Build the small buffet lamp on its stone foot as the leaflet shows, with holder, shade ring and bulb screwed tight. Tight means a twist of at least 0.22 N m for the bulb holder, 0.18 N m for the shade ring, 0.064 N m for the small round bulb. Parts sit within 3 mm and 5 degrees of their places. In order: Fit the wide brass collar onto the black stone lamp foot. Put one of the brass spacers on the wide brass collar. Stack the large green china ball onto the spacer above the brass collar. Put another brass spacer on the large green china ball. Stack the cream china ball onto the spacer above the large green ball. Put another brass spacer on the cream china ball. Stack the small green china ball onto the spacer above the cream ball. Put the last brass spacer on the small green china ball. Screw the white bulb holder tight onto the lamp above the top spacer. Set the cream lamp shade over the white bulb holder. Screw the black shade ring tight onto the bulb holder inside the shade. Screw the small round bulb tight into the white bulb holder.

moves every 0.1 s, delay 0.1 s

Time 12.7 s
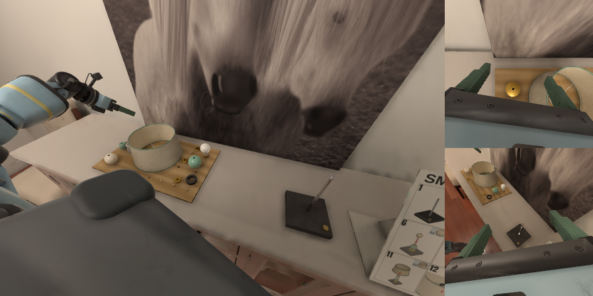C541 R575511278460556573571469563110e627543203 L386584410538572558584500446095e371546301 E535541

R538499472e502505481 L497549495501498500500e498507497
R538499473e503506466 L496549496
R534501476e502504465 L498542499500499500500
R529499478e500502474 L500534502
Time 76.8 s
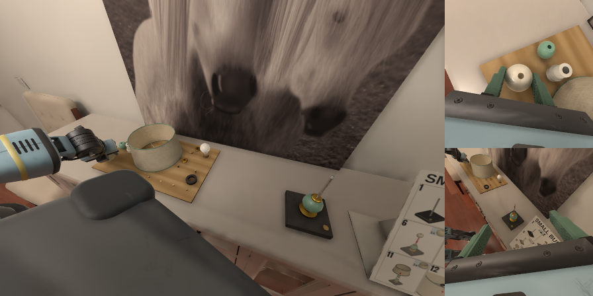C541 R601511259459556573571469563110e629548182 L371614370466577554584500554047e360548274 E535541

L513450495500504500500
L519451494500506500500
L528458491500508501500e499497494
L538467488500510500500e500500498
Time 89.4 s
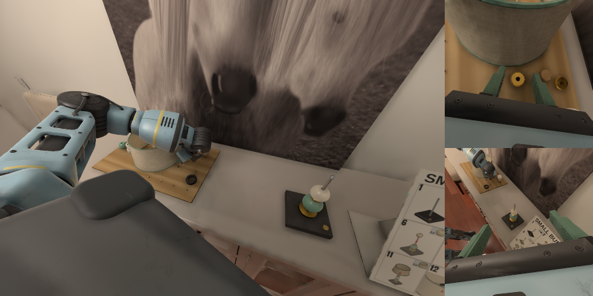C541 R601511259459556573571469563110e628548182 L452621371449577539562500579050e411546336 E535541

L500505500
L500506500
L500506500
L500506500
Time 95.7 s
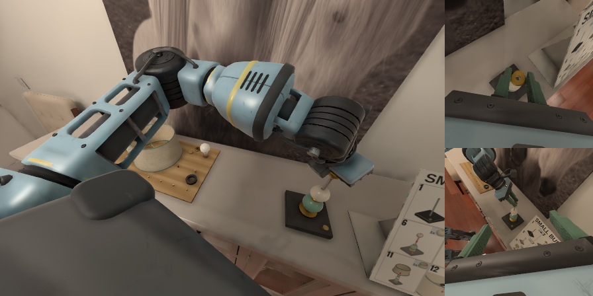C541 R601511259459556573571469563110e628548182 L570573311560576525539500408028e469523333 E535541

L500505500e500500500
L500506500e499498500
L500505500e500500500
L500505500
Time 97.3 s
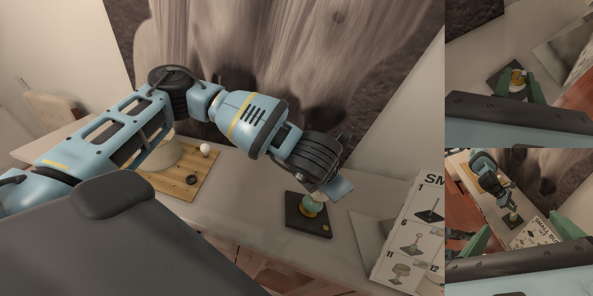C541 R601511259459556573571469563110e628548182 L570588311560576525538500408028e471531335 E535541

hold
hold
L500500500500500500515
hold
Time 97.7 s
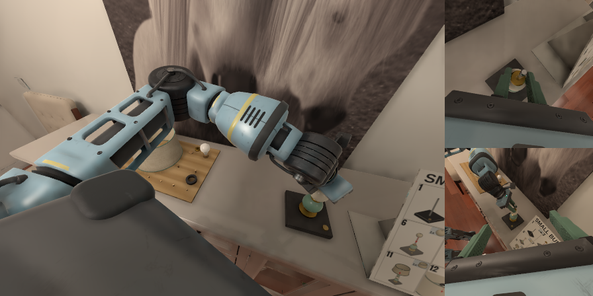C541 R601511259459556573571469563110e628548182 L570589311559576525539500408028e471532335 E535541

hold
hold
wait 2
L493491497
L484482495e487486502
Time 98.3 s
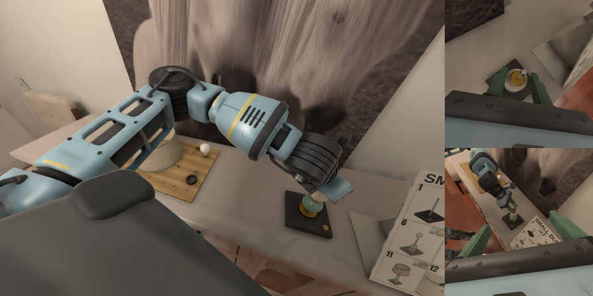C541 R601511259459556573571469563110e628548182 L570588311559577525539500408043e471532335 E535541

L471478498499498500500e476482504
L460481503499495501500e467484506
L453490512498491501500e460493508
L451501520498488501500e458501508
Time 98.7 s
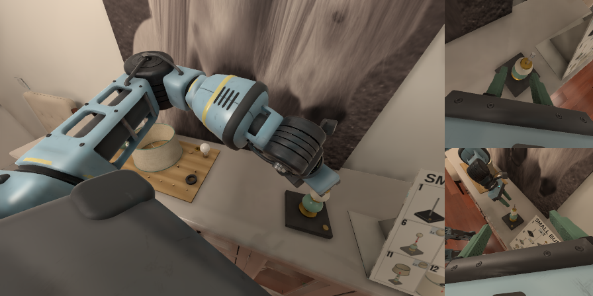C541 R601511259459556573571469563110e629548182 L556580311558577527543499410043e461525336 E535541

L451507526497487501500e455504506
L452507528497487501500e452505504
L452508529498487501500e453507501
L454508530498487501500e452509499
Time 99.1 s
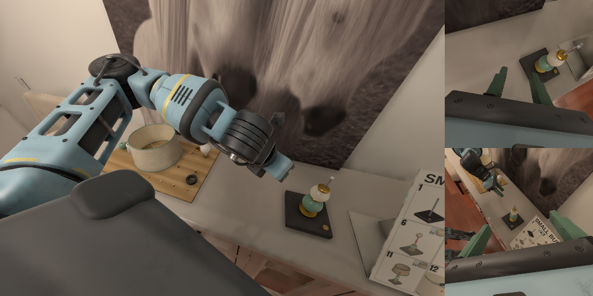C541 R601511259459556573571469563110e628548182 L534582322551579535560496420043e442527339 E535541

L456506532498487502500e454509496
L456504533498487502500e453509493
L456504532497488501500e453509489
L455504532497488501500e454510486
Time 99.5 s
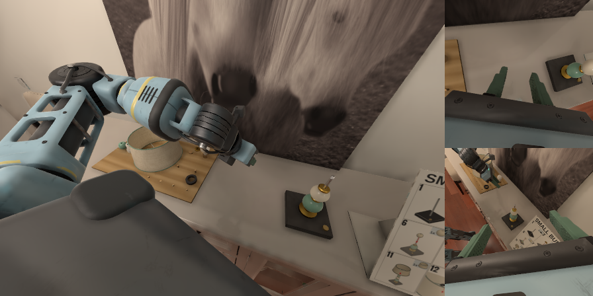C541 R601511259459556573571470563110e628548182 L514584336542581541574495433043e421530337 E535541

L454502530498488501500e456510483
L452502527498488501500
L450502524498488501500
L450502522498488501500
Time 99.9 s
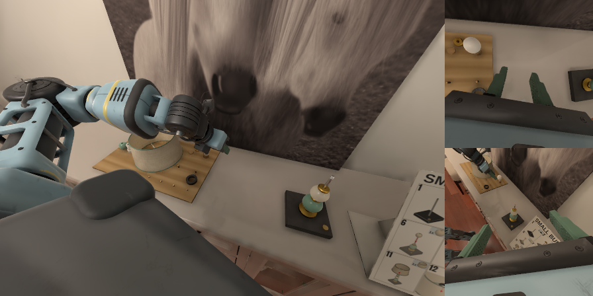C541 R601511259459556573571469563110e629548182 L494586348534583545585494448043e401536330 E535541

L449502520498489501500
L447502518498488501500
L447502515498488501500
L447502513498488501500
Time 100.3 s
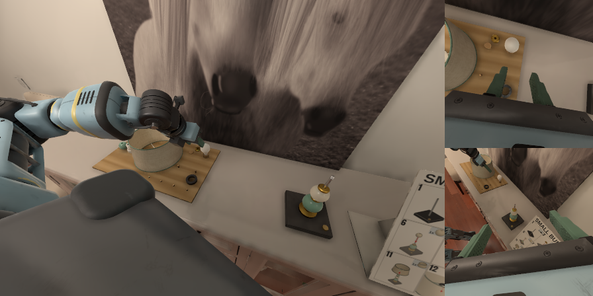C541 R601511259459556573571469563110e629548182 L471587357525585547593493464043e384543318 E535541

L447502513498487501500e475516468
L447502513498487501500e479516469
L447502515498487502500e482515472
L447501517498487501500e486512475
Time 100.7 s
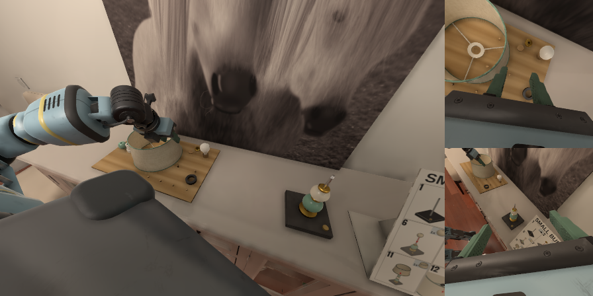C541 R601511259459556573571470563110e628548182 L447587362514586548598494482043e372549303 E535541

L448503519497487501500e490510480
L450502521498487501500e493508485
L450502522498487501500
L449502522498487501500
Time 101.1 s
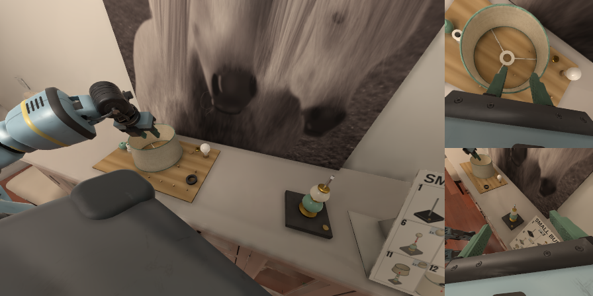C541 R601511259459556573571469563110e629548182 L425588371504588547600495502043e367554294 E535541

L450501522498488501500
L449502523498487502500e500501499
L450502523498487502500e502501504
L451502522498487501500e502499505
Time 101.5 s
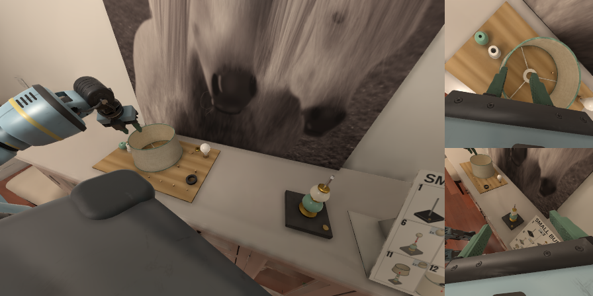C541 R601511259459556573571469563110e628548182 L403589380494590544598497521043e366554292 E535541

L451505521498488501500e502496505
L453511521498488501513e504496508
L459523519498489501500
L467534516499491501516
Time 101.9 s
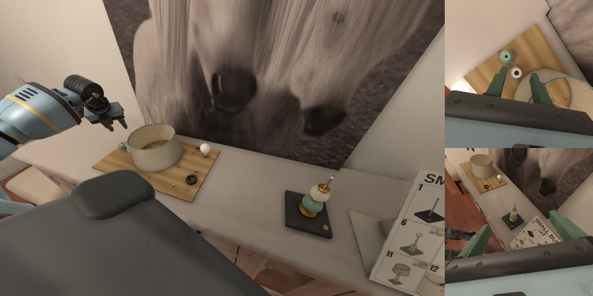C541 R601511259459556573571469563110e629548182 L382593389485591538592499539051e367553295 E535541

L477536512500495501500
L485533510500497501500
L493525507
L498517505
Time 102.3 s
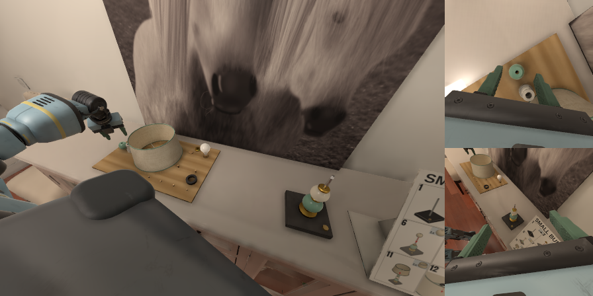C541 R601511259460556573571469563110e629548182 L372607394481592536589500545060e369552298 E535541

L499509502
hold
hold
L501500500
L501502500
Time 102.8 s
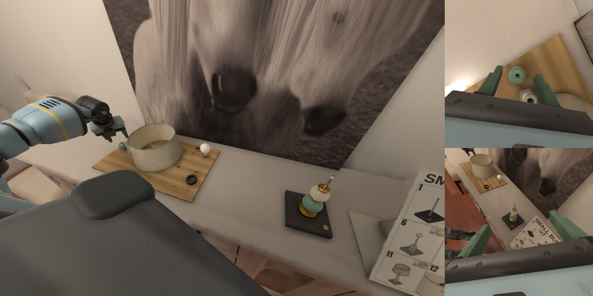C541 R601511259459556573571469563110e629548182 L372611395481591536589500545060e370551299 E535541

L501508500
L500515501
L500520501
L500521501e503502503
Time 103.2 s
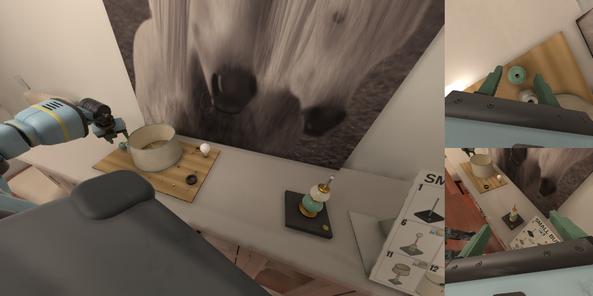C541 R601511259459556573571469563110e628548182 L372614395481591536589500545060e370551300 E535541

L500517500e502503502
L500512500
L500506500
hold
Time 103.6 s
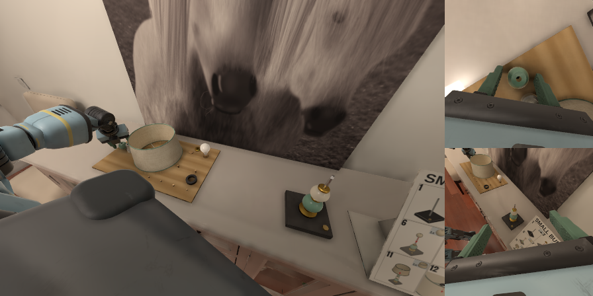C541 R601511259459556573571469563110e629548182 L372622395481591536589500545060e371552301 E535541

hold
L500500499500500500460
L500500499500500500460
L500500500500500500460
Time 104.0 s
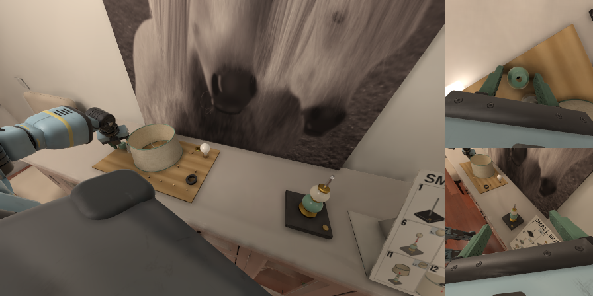C541 R601511259459556573571469563110e628548182 L372622395481591536589500545050e371552301 E535541

L500500500500500500460
L500500500500500500490
L500500500500500500490
L500500500500500500490
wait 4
L500488500
L501475500
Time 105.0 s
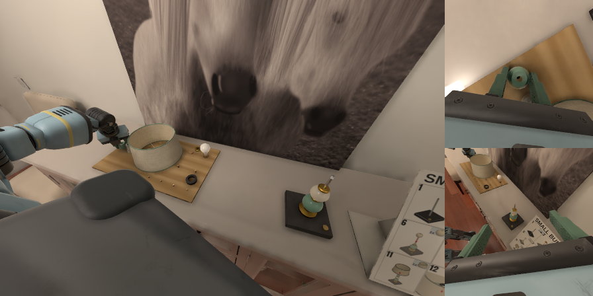C541 R601511259459556573571469563110e628548182 L372622395481591536589501545038e371552301 E535541

L504461498
L507452496500501500500
L513450494500504500500e497503494
L520452491500506500500
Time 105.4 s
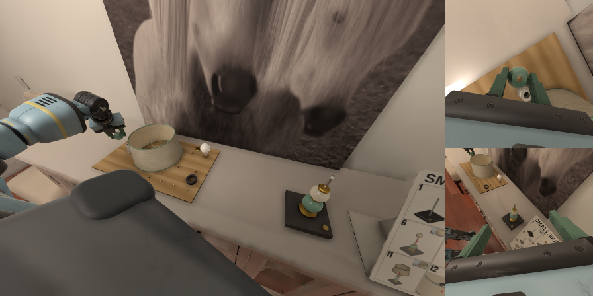C541 R601511259459556573571469563110e628548182 L374604394482591537590500544038e369552298 E535541

L530458487500507500500
L538468483499509500500
L544481480499511500500
L549491478500512500500e499503496
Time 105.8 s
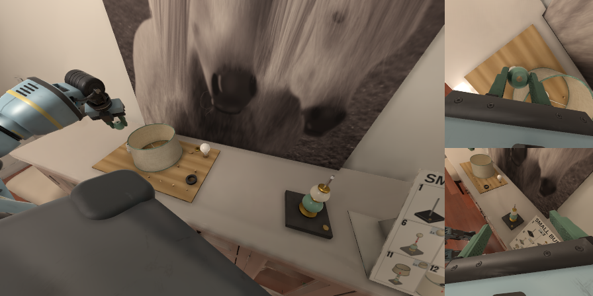C541 R601511259459556573571469563110e628548182 L388587388486591539595500533038e368552296 E535541

L551496478500513500500e500504499
L552497478500513499500e501501502
L552498477499513499500e502498505
L552498477499513500500e504496508
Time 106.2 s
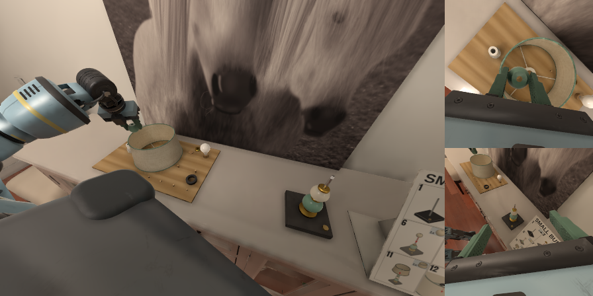C541 R601511259459556573571469563110e628548182 L410585378494591541599500515038e368553296 E535541

L552498477500513500500e506495511
L552497477500513500500e507493514
L551498477499512500500
L551497477499512500500
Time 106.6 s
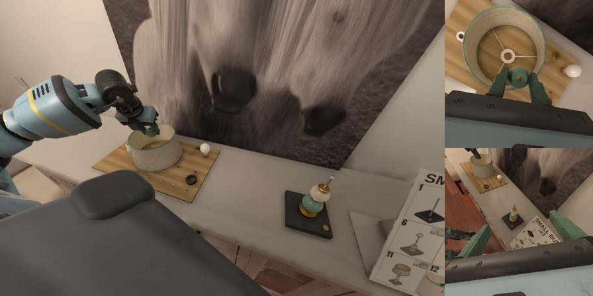C541 R601511259459556573571470563110e628548182 L432584368501591541600501495038e370550300 E535541

L551497478500513499500
L552497478500513499500
L551497479500513500500
L551497480500513500500
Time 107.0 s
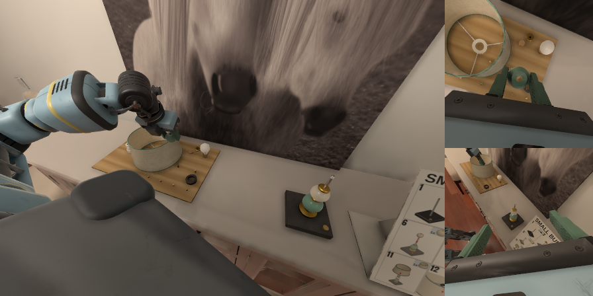C541 R601511259460556573571469563110e628548182 L455582359509591540597500477038e377545310 E535541

L552497479500513500500e529482529
L552496479500512500500e532479528
L551496478500512499500e536480526
L551498476499513500500
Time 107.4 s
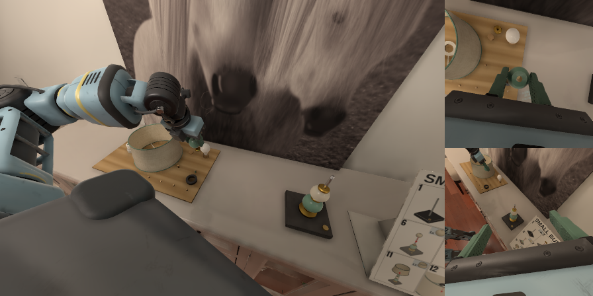C541 R601511259460556573571469563110e629548182 L478582350516591537591500459038e390538322 E535541

L550496476500513500500
L549496475500512500500
L549496474500512499500e544485517
L550496474500513499500e547483513
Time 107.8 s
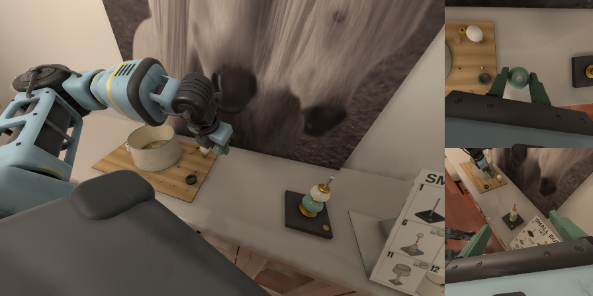C541 R601511259460556573571469563110e628548182 L499580339523592533582501442038e408531332 E535541

L549494475500513500500
L549493475500513500500
L549494475500513500500
L549491477500512499500e548491501
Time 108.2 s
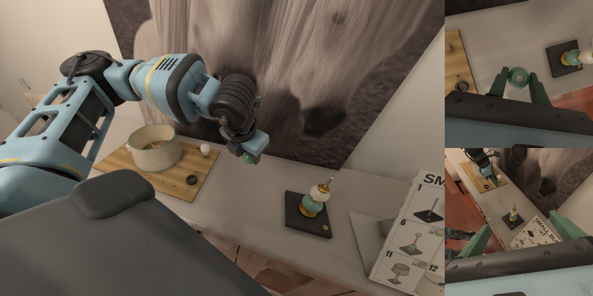C541 R601512259459556573571470563110e628548182 L521578328529592528569501427038e430525338 E535541

L549490477500512499500e548489497
L549490476500512500500e547491495
L548490476500513500500e547494492
L547490477500512499500e543494490
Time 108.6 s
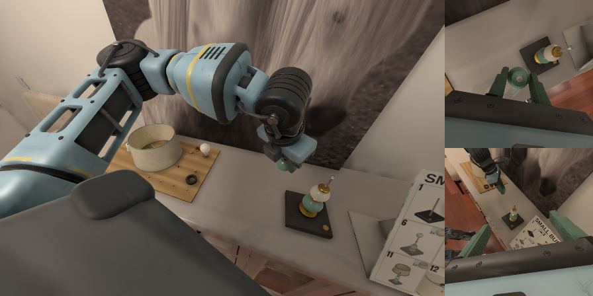C541 R601511259459556572571470563110e628548182 L543574318533592522554500416038e451521337 E535541

L542491480500511499500
L535493484500509500500
L526493488500506499500
L516497492500504499500
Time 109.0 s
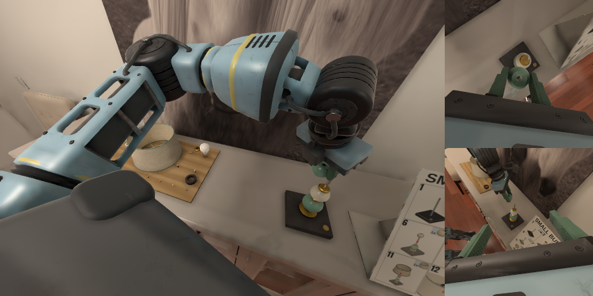C541 R601510259459556573571469563110e628547182 L560570309537592517541500409038e467519332 E535541

L508498496
L502499499500501500500
L500500500
hold
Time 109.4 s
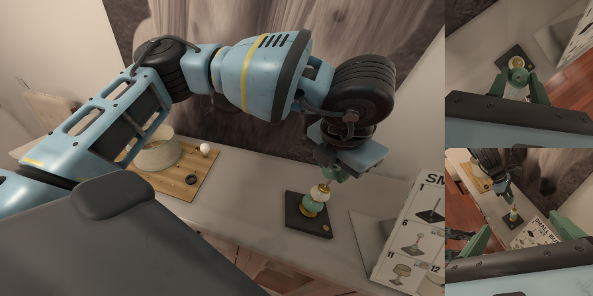C541 R601511259459556573571469563110e628547182 L563569308538591516538500408038e472519331 E535541

L501500501
L508501504499500502500
L515502507498500504500
L516504507
L512505505500500502500
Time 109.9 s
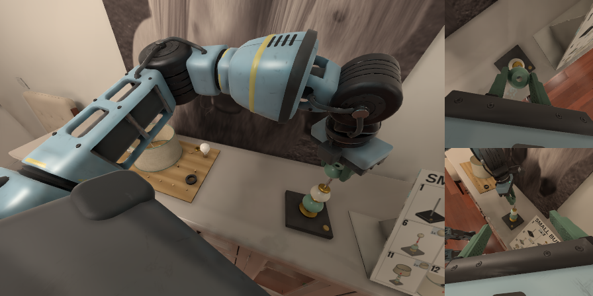C541 R601511259460556573571469563110e629548182 L566570309535593514538500408038e475520330 E535541

hold
L501501501
hold
hold
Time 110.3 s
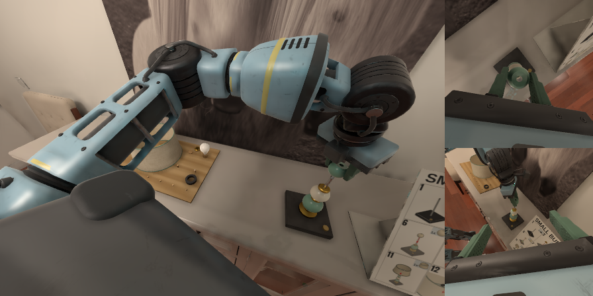C541 R601511259460556573571469563110e628547182 L569571311533593514538500408038e478521329 E535541

hold
L500501500
L500502500
L500503500
L500504500
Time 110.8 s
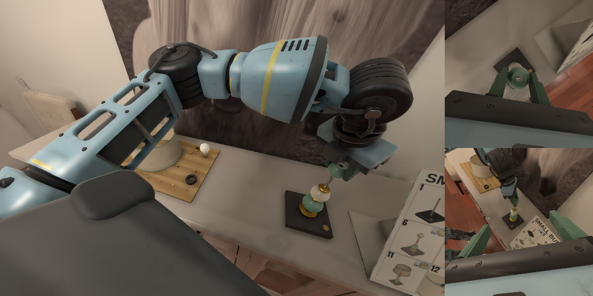C541 R601511259459556573571469563110e628547182 L569572311533593514538500408038e478521329 E535541

L500505500
L500505500
L500505500
L500505500
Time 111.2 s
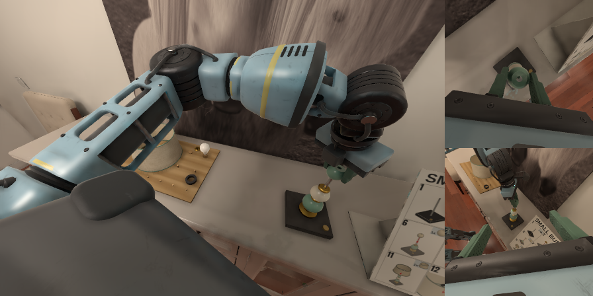C541 R601511259459556573571469563110e628548182 L569574311533593514538500408038e478522329 E535541

L500505500
L500505500
hold
L500504500499500501500
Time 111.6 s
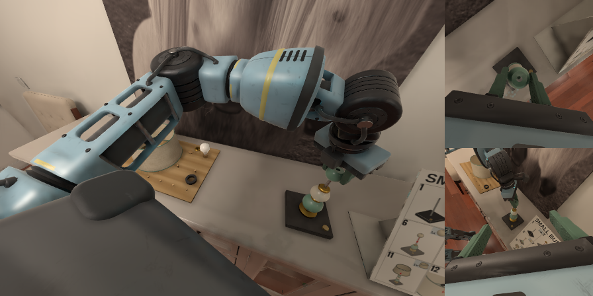C541 R601511259459556573571469563110e629548182 L569575311534593514538500408038e478523329 E535541

hold
hold
L500503500
L500501500
L500499500
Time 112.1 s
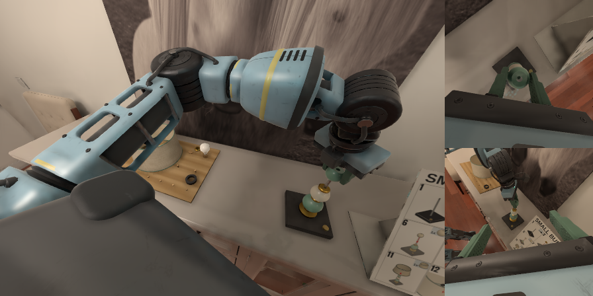C541 R601511259459556573571469563110e628548182 L569575311533593513538500408038e478523329 E535541

hold
hold
L499501500
L500503500
L500503500
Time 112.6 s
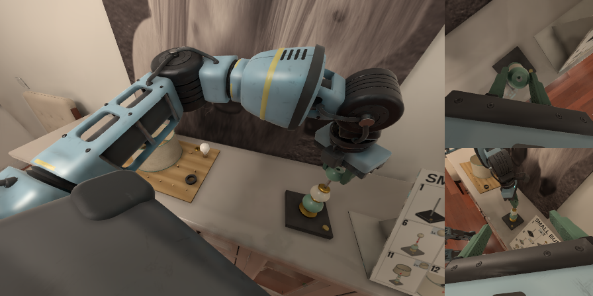C541 R601511259459556573571469563110e628547182 L569575311533594513538500408038e478523329 E535541

L500504500
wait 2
L500503500
L500500500
L500499500
hold
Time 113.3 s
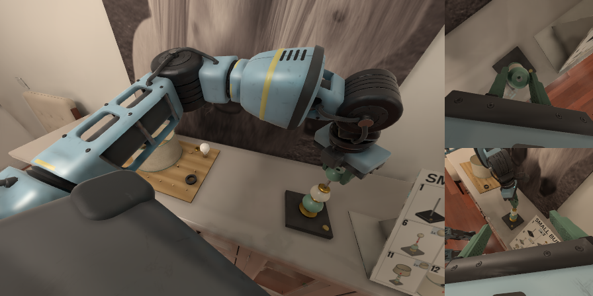C541 R601511259459556573571470563110e628548182 L569575311533594513538500408038e478523329 E535541

hold
L500502500
L500504500
hold
hold
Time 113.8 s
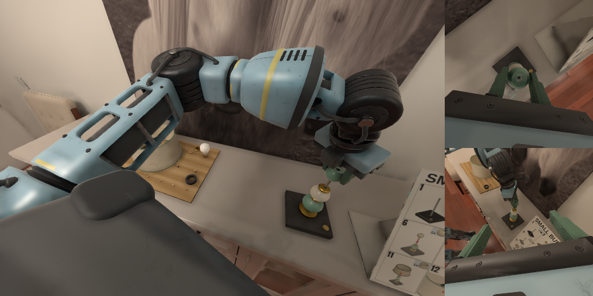C541 R601511259459556573571469563110e629547182 L569575311533593514538500408038e478523329 E535541

hold
hold
L500501500
L501499500
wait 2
L500502500
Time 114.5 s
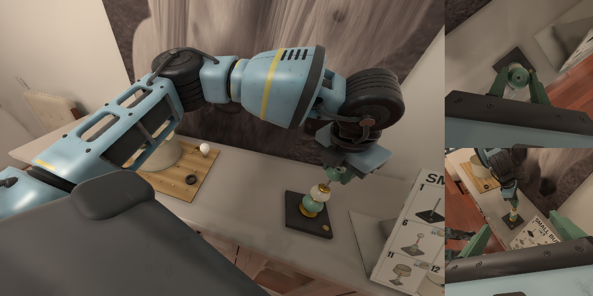C541 R601511259459556573571469563110e628547182 L569575311533594513538500408038e478523329 E535541

L500504500
hold
hold
L500500500
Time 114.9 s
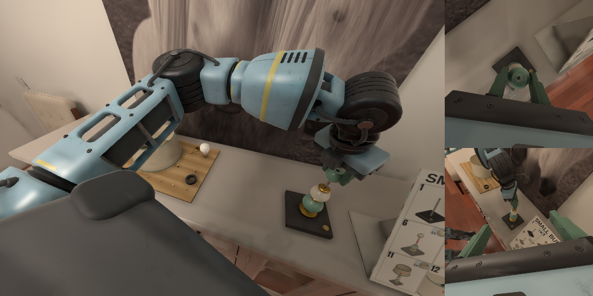C541 R601511259459556573571469563110e628547182 L570576311533594513538500408038e479523329 E535541

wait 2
L500509500
L500518500
L500519500
L500515501e499503501
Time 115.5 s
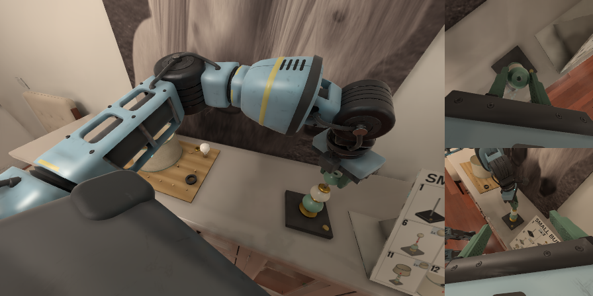C541 R601511259459556573571469563110e629548182 L569580311533594513538500408038e479525330 E535541

L500510501e500501500
L500505501
hold
hold
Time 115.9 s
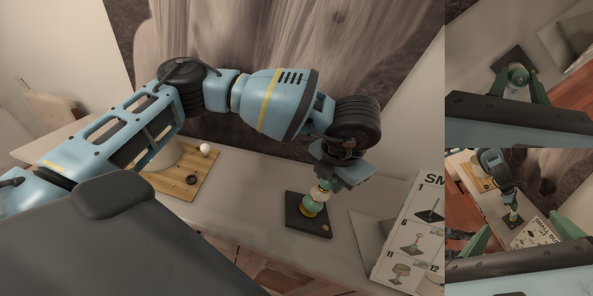C541 R601511259459556573571469563110e629548182 L569585311533594513538500408038e479527330 E535541

hold
L501500500500500500516
hold
hold
hold
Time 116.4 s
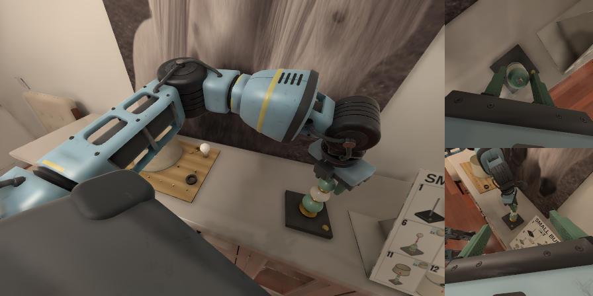C541 R601511259460556573571469563110e628548182 L570585311533594513538500408053e479527330 E535541

hold
L499500500
hold
hold
hold
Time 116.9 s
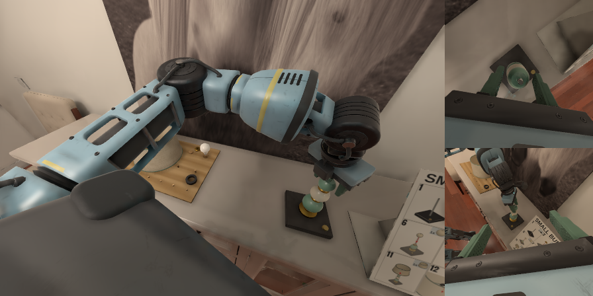C541 R601511259459556573571469563110e628548182 L569585311533594513538500408054e479527330 E535541

L493492497
L485483495
L475479498501499500500
L467482504500498500500
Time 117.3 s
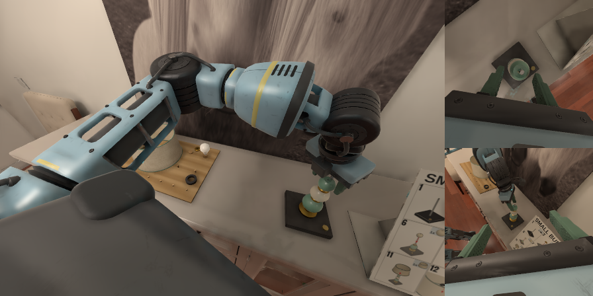C541 R601511259459556573571469563110e628548182 L565580310533593513538500408054e476525331 E535541

L462493517499496500500
L460504530499495501500
L460510535499494502500
L460510535499494501500e457506509
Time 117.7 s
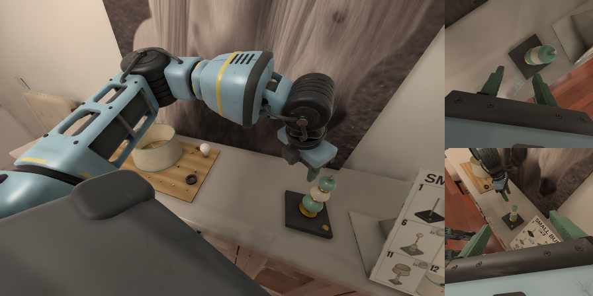C541 R601511259459556573571469563110e628548182 L549578319532594515544499410054e461524336 E535541

L461510534500495501500e457505506
L460509535500495501500
L460510535499494501500
L459511535499494501500
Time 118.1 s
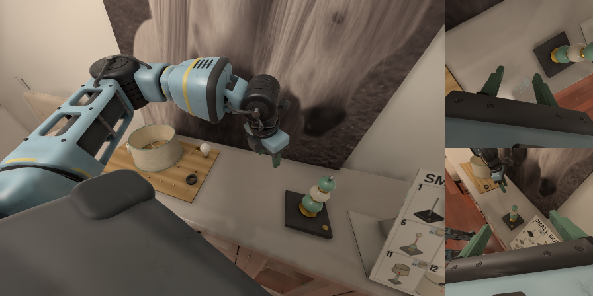C541 R601511259459556573571469563110e629548182 L531583334529594517551499414054e442527339 E535541

L460509535500494501500
L460509535500494502500e462507495
L460510535499494502500e463506493
L461509534499494501500
